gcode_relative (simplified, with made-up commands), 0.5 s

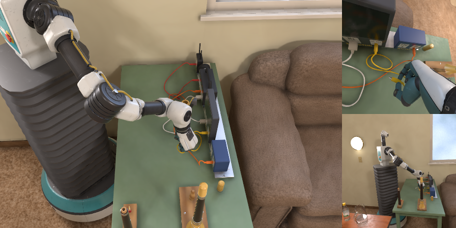R 236 -568 833, -10 46 -88, 24 -85 -47, 1, tips 18 35 106, 19 56 108, 7 45 63, -10 42 56, -22 42 51. Base. Camera -334 -1082 1922, 46 46 -76, 72 -69 1

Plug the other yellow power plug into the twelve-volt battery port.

G91 G1 X5.5 Y-26.6 Z-16.7 A-10.7 B-9.8 C-28.6 S0.0
